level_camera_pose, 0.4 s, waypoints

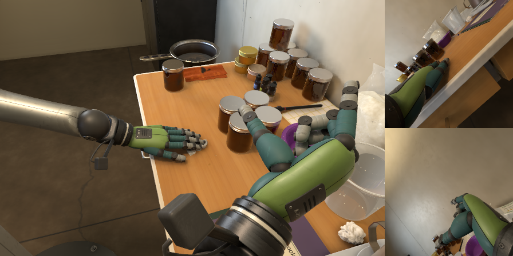R 122 180 240, 8 -9 99, 92 -39 -11, 72, tips 15 -12 123, 16 105 124, 6 44 75, -10 40 66, -21 39 60. L -60 548 459, 36 93 11, -93 37 -6, 29, tips 56 -104 74, 19 -142 97, 3 -153 102, -18 -144 97, -39 -120 88. Camera 1181, 0 68 73, 100 -1 0
R531545310508491599592461489072t500500500i500500500m500500500r500500500l500500500 L485637365536593511407537494029t500500500i500500500m500500500r500500500l500500500

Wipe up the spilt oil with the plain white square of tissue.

R531545310508491599592462489072r501500501l500499500 L491640352531594511405532495015i516514512m503501502l499497496
